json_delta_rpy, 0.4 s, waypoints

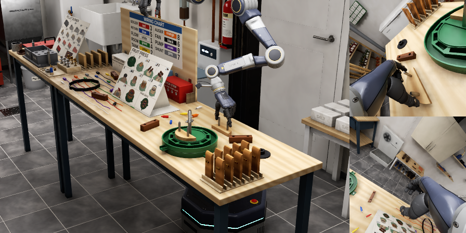R 492 26 535, 0 0 -100, 100 0 0, 41, tips 15 19 124, 24 75 125, 6 75 125, -10 40 66, -21 39 60. L 302 353 54, -1 0 -100, 0 -100 0, 62, tips 15 6 125, 15 -99 125, 6 -43 74, -10 -41 66, -21 -39 59. Base. Camera 1703 2141 979, -50 -79 -37, -84 54 -1

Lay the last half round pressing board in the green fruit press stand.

{"right": {"position": {"x": -0.3, "y": -0.7, "z": 0.1}, "rotation": {"roll": 0.1, "pitch": -0.1, "yaw": 0.0}, "thumb": {"thumb_x": 0.1, "thumb_y": -0.2, "thumb_z": 0.0}, "index": {"index_x": -0.2, "index_y": 0.8, "index_z": -0.4}, "middle": {"middle_x": 0.0, "middle_y": 1.1, "middle_z": -0.2}, "ring": {"ring_x": -0.2, "ring_y": -0.1, "ring_z": -0.1}, "little": {"little_x": 0.0, "little_y": 0.4, "little_z": 0.4}}, "left": {"position": {"x": 0.0, "y": 0.3, "z": 0.3}, "rotation": {"roll": 0.5, "pitch": -0.3, "yaw": 0.4}, "grip": 0.52, "thumb": {"thumb_x": 0.1, "thumb_y": -8.8, "thumb_z": 0.7}, "index": {"index_x": 0.0, "index_y": 8.4, "index_z": 0.6}, "middle": {"middle_x": 0.0, "middle_y": 0.3, "middle_z": -0.4}, "little": {"little_x": 0.4, "little_y": -0.1, "little_z": -0.6}}, "base": {"forward": 0.2, "left": 0.3, "turn_left": 0.0}}
